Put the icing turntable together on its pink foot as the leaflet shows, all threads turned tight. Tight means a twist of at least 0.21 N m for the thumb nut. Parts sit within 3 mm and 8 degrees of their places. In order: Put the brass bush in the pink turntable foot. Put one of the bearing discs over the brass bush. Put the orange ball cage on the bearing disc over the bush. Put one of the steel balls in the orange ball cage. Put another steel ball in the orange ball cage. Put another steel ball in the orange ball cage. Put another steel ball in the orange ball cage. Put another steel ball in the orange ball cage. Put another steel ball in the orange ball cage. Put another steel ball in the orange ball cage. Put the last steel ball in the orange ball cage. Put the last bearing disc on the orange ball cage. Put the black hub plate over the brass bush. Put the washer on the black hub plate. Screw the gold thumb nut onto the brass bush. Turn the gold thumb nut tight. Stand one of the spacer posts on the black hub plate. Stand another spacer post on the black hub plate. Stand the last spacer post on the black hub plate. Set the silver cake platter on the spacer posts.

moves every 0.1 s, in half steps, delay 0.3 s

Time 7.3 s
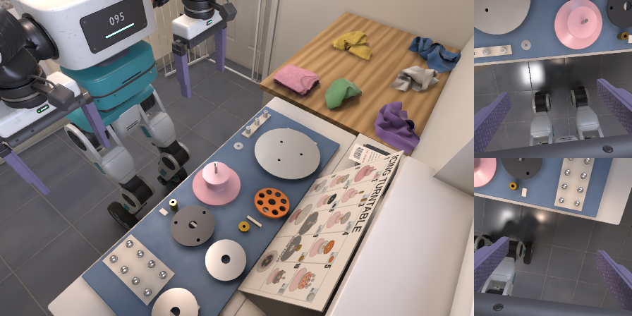C551 R427616334500600500443500418128e353560343 L486614403500600500443500418128e493550478

hold
B505500498
B517500493
B532500487
B545499482
B554499479
B556499478
B551499479
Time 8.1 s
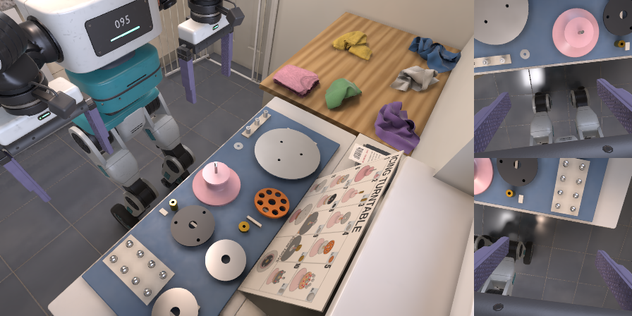C551 R431615328500600500441500420128e357560340 L492614395500600500441500419128e499550472

B541499483
B528500489
B512500495
hold
hold
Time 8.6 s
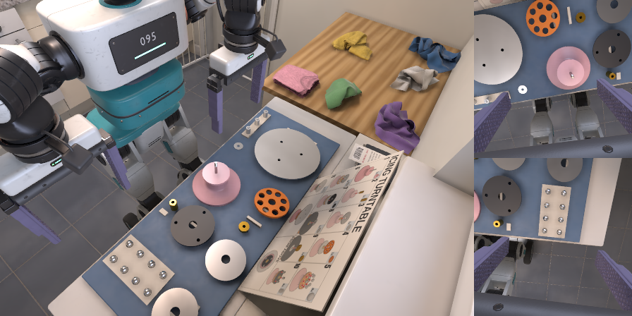C551 R443616309500600500435500424128e369560326 L508614372500600500435500424128e521550447

hold
hold
hold
hold
hold
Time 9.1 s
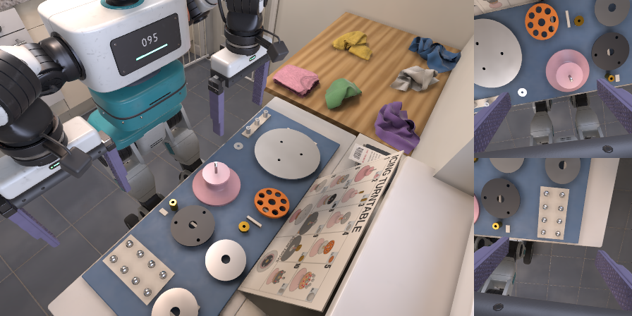C551 R443616309500600500434500424128e370560325 L508614371500600500435500424128e523550444

R498500499
R495500496500502500500
R489500494500504500500
R483500492498506499500e484502505
R477500490498508499500e478502509
R471498488498512499500e476504509
R465500486501514498500e471508508
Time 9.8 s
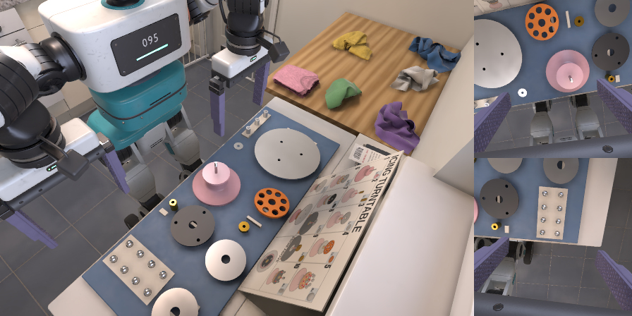C551 R442615308500600500433500425128e369561325 L509614371500600500435500424128e523550444

R464504485501514498500e467510510
R461506485500514497500e464516510
R459508488500516497500e463518512
R457512490502518497500e461522511
R458518493505516496500e461526511
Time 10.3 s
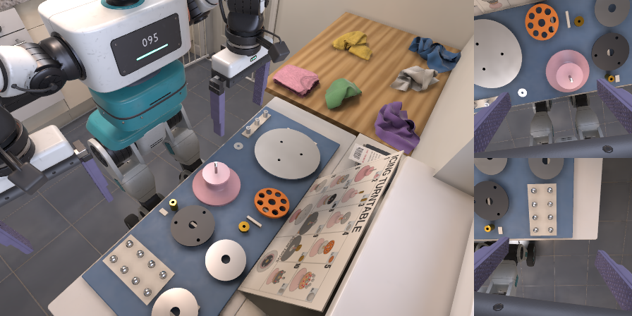C551 R434616305502600500425501433128e362562327 L508614371500600500435500424128e523550444

R461522495506516495500e464530510
R467526500506516495500e466538509
R472528506508514496500e471540505
R478532509509510495500e475544503
R487536510510510493500e480548500
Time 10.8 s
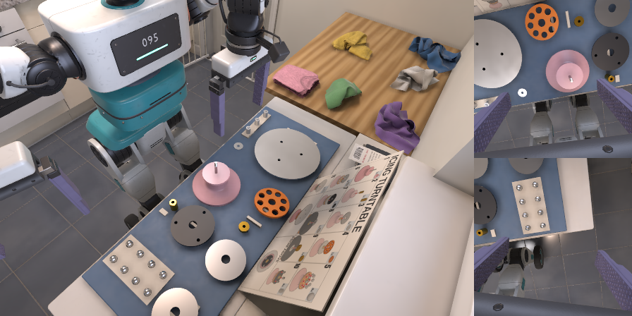C551 R422620302507600502416507446128e351570330 L508614371500600500435500424128e523550444

R497538518510508493500e484552498
R506538522511504496500e492548494
R516538525511500496500e501550488
R524536528511498496500e507550485
R530532530508494496500e517548481
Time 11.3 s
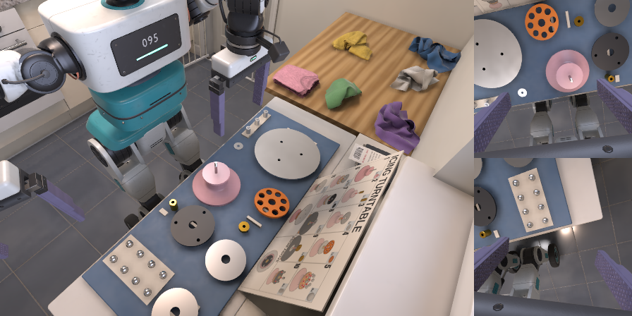C551 R418629305514599510412517456128e344583331 L508614371500600500435500424128e523550444

R536526532507492498500e522550481
R543522533505490496500e530542478 Le500500500
R546518533504488498500e534532473
R549514535501486498500e539524472
R546510535499484502500e541516473
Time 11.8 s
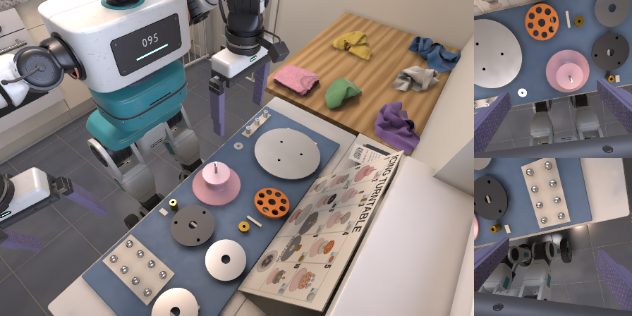C551 R425638313517597519414524455128e347597326 L508614371500600500435500424128e523550444

R542506534496484502500e541508476
R540502530495484504500e544502476
R536500528493484502500e544496478
R532498524492486504500e540488480
R527496521491488505500e539486482
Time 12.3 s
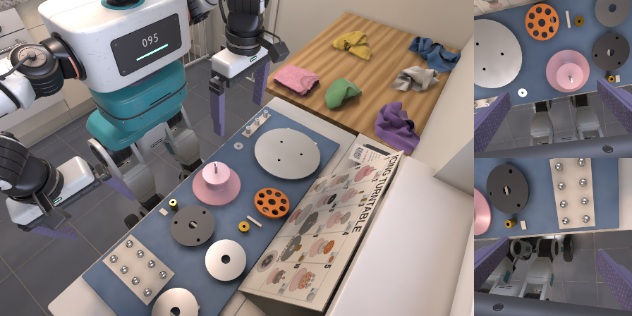C551 R437641322514597521420524444128e358603319 L508614371500600500435500424128e523550444

R522494517489488504500e537482485
R519496515489488504500e533480487
R516496512489490504500e530478490 Le503498500
R513494510488492506500e529480492
R511494506489494504500e522482494
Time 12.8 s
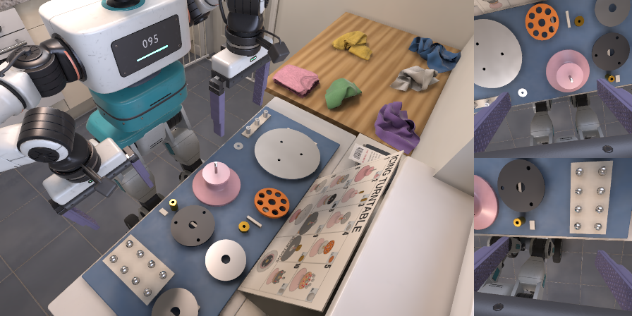C551 R445641328507599514428515432128e370600314 L509614371500600500435500424128e523550444

R508494503490494503500e520478497
R505496504492494504500e512482497
R503496502493496502500
R502498501496498502500
R503498500497498500500
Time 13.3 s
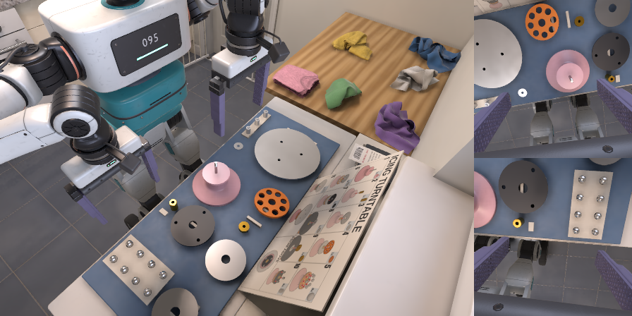C551 R448639330502600504433504426128e377594312 L509614371500600500435500424128e523550444

hold
R500500500
hold
hold
R513518515500500500460 L514508511500490500484
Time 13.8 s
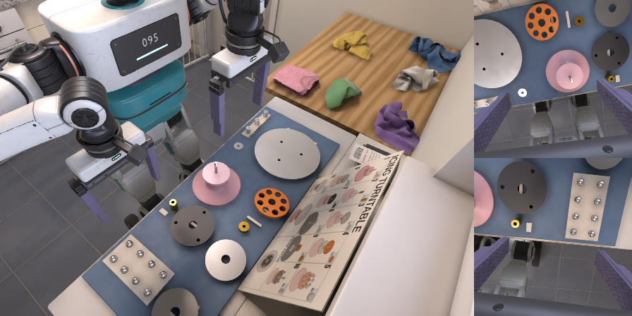C551 R449639331500600500435500424128e379592312 L508614371500600500435500424128e523550444

R527536531500500500460 L531518522500478500500
R539550545500500503460e544508491 L544526531500470500500
R544560551e556510493 L549528535500468500500
R544566551e559518495 L552528537500466500500
R540570546501502498460e552526497 L553530536500464500500
R532574537501502498460e540530500 L553530536500464500500e513500520
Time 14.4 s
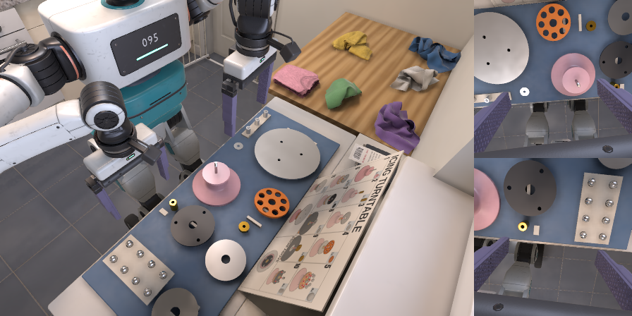C551 R454646336499600500435500424128e385594311 L514618375500600500446500416128e527551449

R524576528500500497477 L552530537500466500500e518504536
R513564515 L551528539500466500500e521510539
R505544509 L552530537500464500500e518510536
R500524503 L553530536500464500500
L552528537500466500500
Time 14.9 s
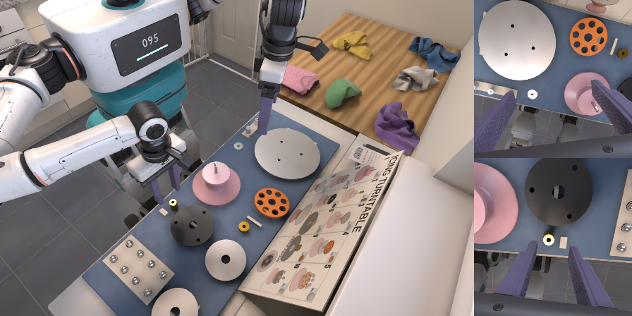C551 R464665348499600500434499425046e399600311 L528626385500600500476500403112e532552460

L552528537501466498500
L550530536501464498500
L550530536500464500500e523528533
L552530537500466500500e524532534
L552530537500466500500e521534531
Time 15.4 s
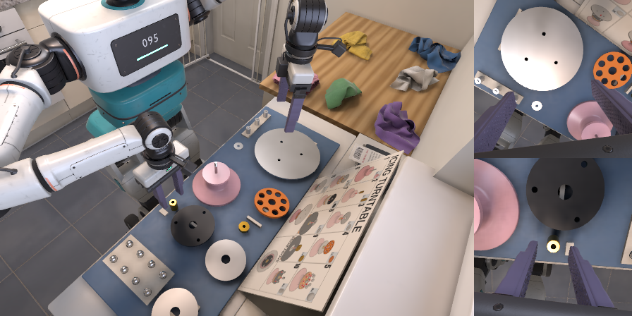C551 R464672349500600500434500425046e400603311 L543634395500600500510500400112e537555469

L547526534500468500500e516530528
L538520526501474498500e511522521
L527514518501482498500e506510512
L514508508
L503502502500498500500
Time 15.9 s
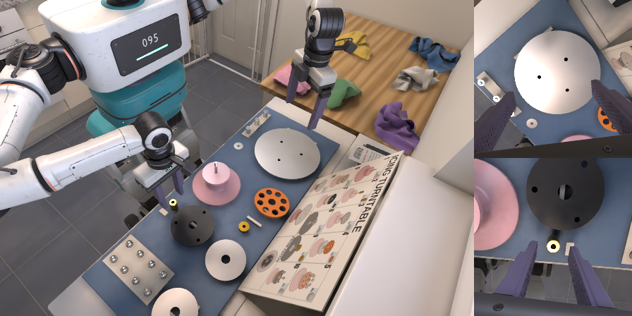C551 R464672349500600500434500425046e400603311 L556642405499600500541500409112e543563478

L500500500
hold
R500502500
R500518500
R500536500
R500538500
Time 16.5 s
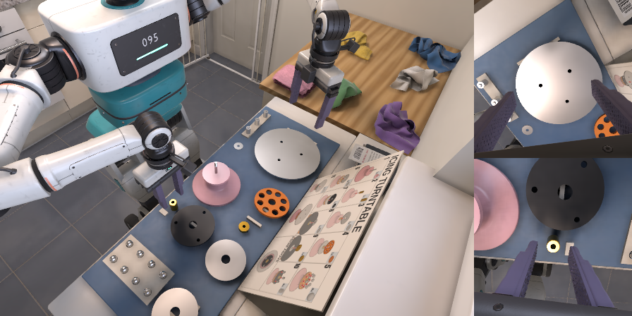C551 R464672349500600500434500425046e400603311 L560644407500600500549500413112e544565480

R500532500
R501522498
R500512500
R500504500
hold
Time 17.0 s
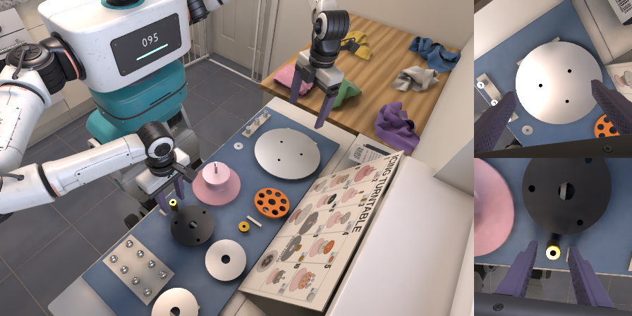C551 R464679349500600500434500425046e400607311 L560644407500600500549500413112e543565480

R500500500500500500464
hold
hold
hold
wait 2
R500494500
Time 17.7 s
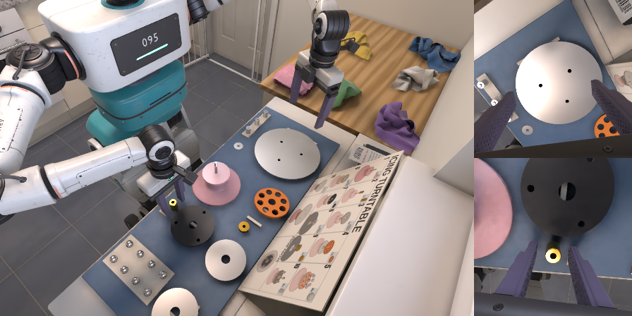C551 R464681349500600500434500425045e400607311 L560644407500600500549500413112e543565480

R505470504
R512442507
R528426519
R545420530
R559424538
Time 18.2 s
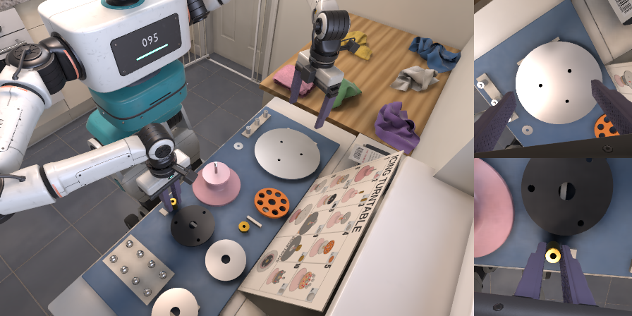C551 R465678349500600500434500425021e400606311 L560644407500600500549500413112e543565480

R566432543
R569434545
R569436545
R566442543e572460535
R559456538
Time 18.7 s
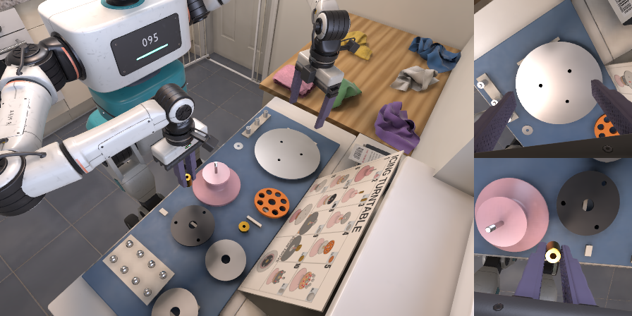C551 R477658357499600500434499425021e417598314 L560644407500600500549500413112e543565480

R541490526
R522522514
R509526505
R503514500
hold
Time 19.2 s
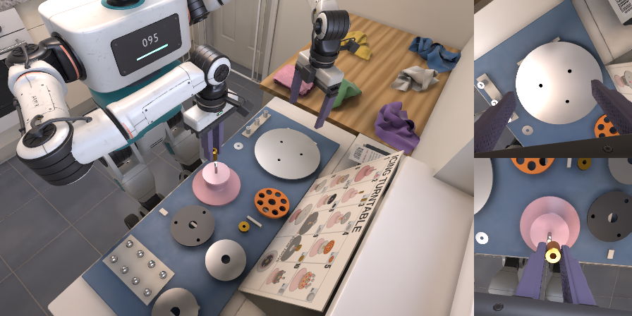C551 R493646368499600500434499425021e435590322 L560644407500600500549500413112e543565480

hold
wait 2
R497502500
R497504500
R500508500
R500510500
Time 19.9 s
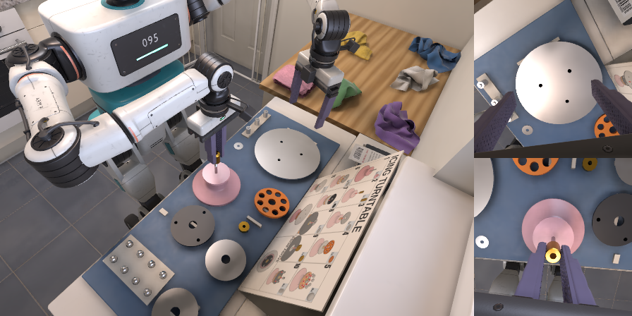C551 R494650368500600500434500425021e436592323 L560644407500600500549500413112e543565480

R500512500
R500512500
R500510500
R500510500
R500510500
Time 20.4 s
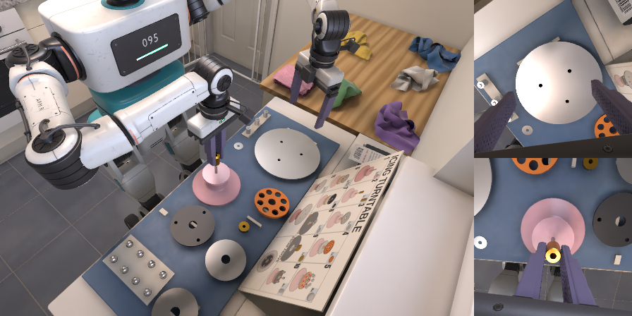C551 R494652368500600500434500425021e435593322 L560644407500600500549500413112e543565480

R500510500
R500510500
R500510500
R500512500
R500512500
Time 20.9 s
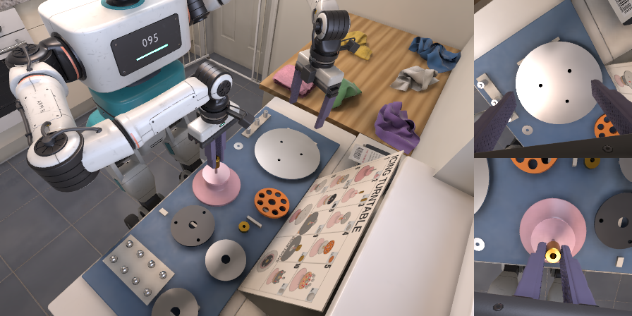C551 R494655368500600500434500425021e435595322 L560644407500600500549500413112e543565480

R500510500
R500510500
R500510500
R500510500
R500510500
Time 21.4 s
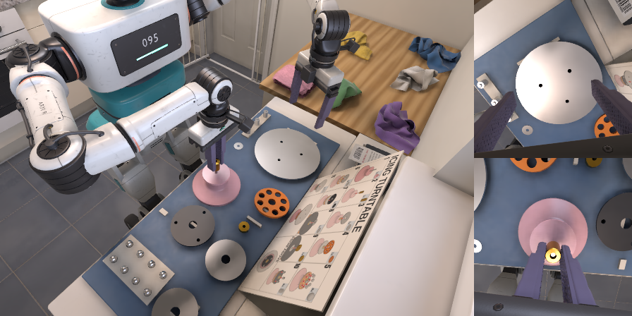C551 R494658368500600500434500425021e435596322 L560644407500600500549500413112e543565480

R500510500
R500512500
R500512500
R500510500
R500506500
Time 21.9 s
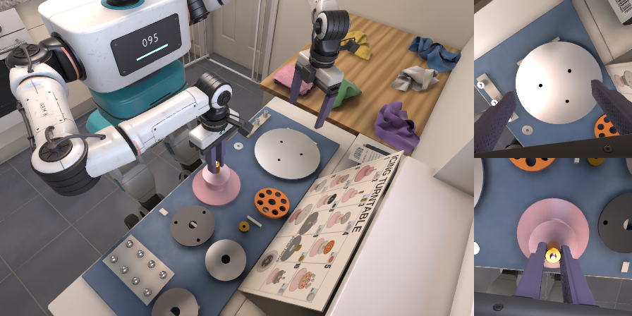C551 R494661368500600500434500425021e435598322 L560644407500600500549500413112e543565480

hold
R500502500
hold
hold
R500502500500500500515
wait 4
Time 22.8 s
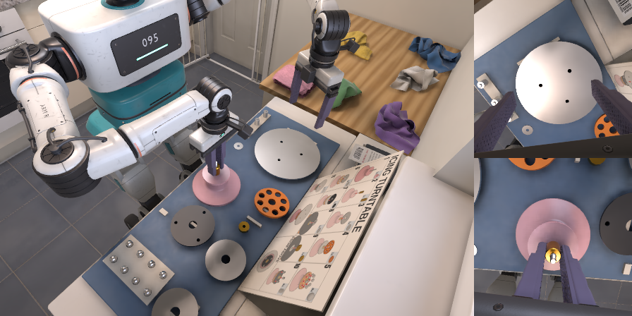C551 R494663368500600500434500425021e435599322 L560644407500600500549500413112e543565480

hold
R500490493500500500540
R503470480500500500540
R507468455500500500540
R510490425500500500540
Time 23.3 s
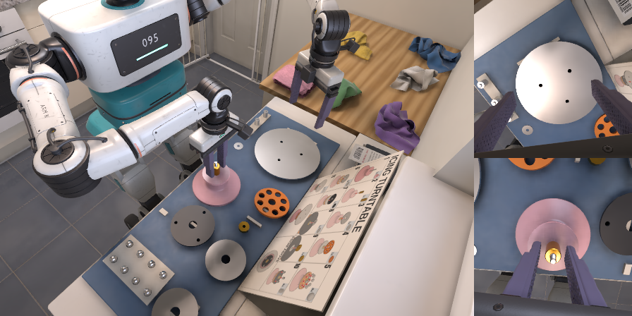C551 R494663368500600500434500425046e435599322 L560644407500600500549500413112e543565480

R513510407500500500525
R513516404
R513516404
R513516404
R513516404
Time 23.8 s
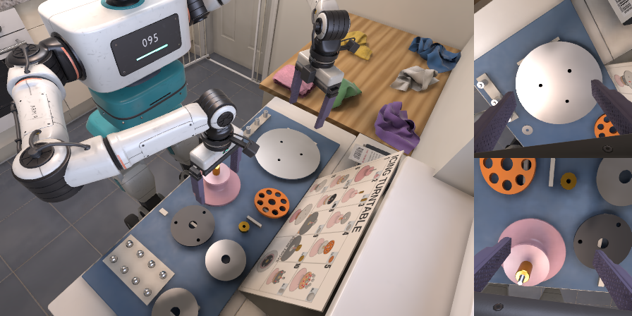C551 R497660350500600500434500425122e430598319 L560644407500600500549500413112e543565480

R513516401
R513518404
R513522411
R511526430
R507532458
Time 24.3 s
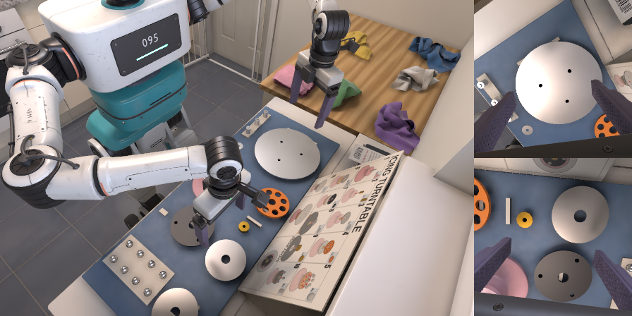C551 R500665324499600500434500425122e426600317 L560644407500600500549500413112e543565480

R503526480
R502512491
R501502498
hold
hold
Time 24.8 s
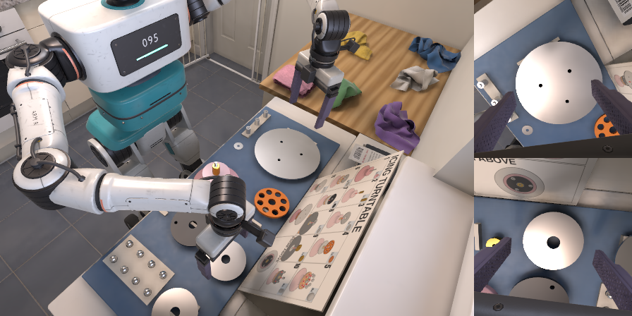C551 R502672310500600500434500425122e427603318 L560644407500600500549500413112e543565480

hold
R500522500
R500542500
R500546500
R500538500
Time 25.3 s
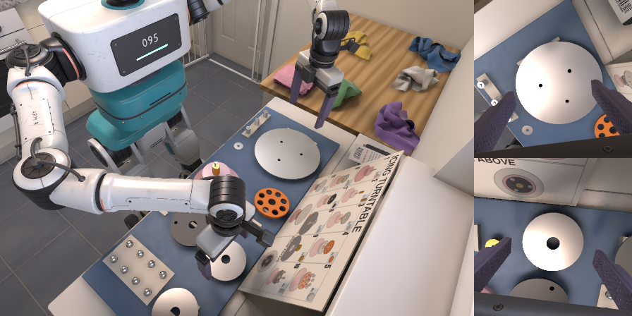C551 R502672310500600500434500425122e427603318 L560644407500600500549500413112e543565480

R500526500
R500512500
R500504500
hold
R500500500500500500470
